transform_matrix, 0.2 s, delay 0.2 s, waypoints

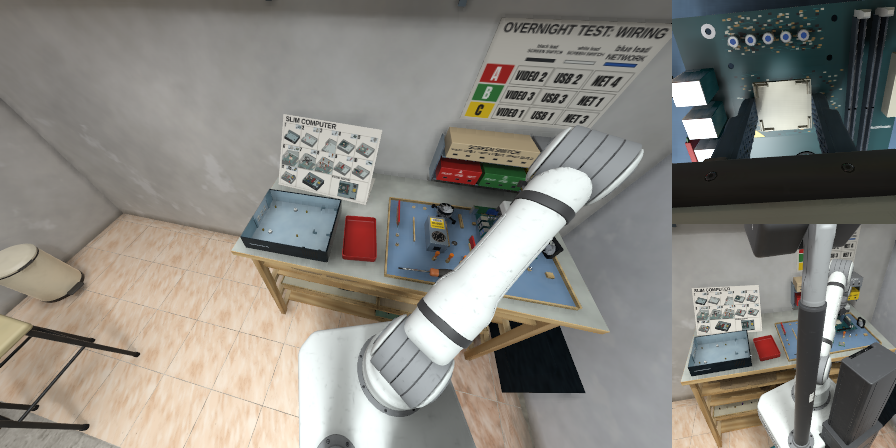R 429 -514 906, 6 -1 -100, -31 -95 0, 46. Base. Camera 0 140 1536, 64 -8 -76, -12 -99 0
matrix: 0.950 -0.307 0.057 0.429 -0.307 -0.952 -0.015 -0.514 0.059 -0.003 -0.998 0.906; gripper: 0.046
base: 0.000 0.000 0.000

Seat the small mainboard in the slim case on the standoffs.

matrix: 0.950 -0.307 0.058 0.432 -0.306 -0.952 -0.016 -0.500 0.060 -0.002 -0.998 0.925; gripper: 0.036
base: 0.001 0.000 0.000
